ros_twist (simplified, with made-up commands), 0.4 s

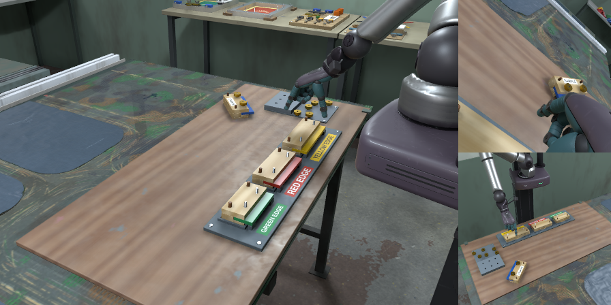R 450 -215 98, 0 0 -100, 97 23 0, 70, tips 15 -10 123, 16 105 124, 6 45 84, -10 40 66, -21 39 59. Base. Camera -96 808 602, 55 -67 -50, -77 -64 1

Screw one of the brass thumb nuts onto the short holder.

twist: {linear: {x: 0.002, y: -0.006, z: -0.001}, angular: {x: 0.00, y: 0.00, z: 0.00}}
gripper: {position: 0.067}
thumb: {thumb_x: 0.000, thumb_y: 0.022, thumb_z: 0.003}
index: {index_x: -0.002, index_y: -0.013, index_z: 0.001}
middle: {middle_x: 0.000, middle_y: 0.000, middle_z: -0.010}
ring: {ring_x: 0.000, ring_y: 0.000, ring_z: 0.000}
little: {little_x: 0.000, little_y: 0.000, little_z: 0.000}
cmd_vel: {linear: {x: 0.000, y: 0.000}, angular: {z: 0.000}}
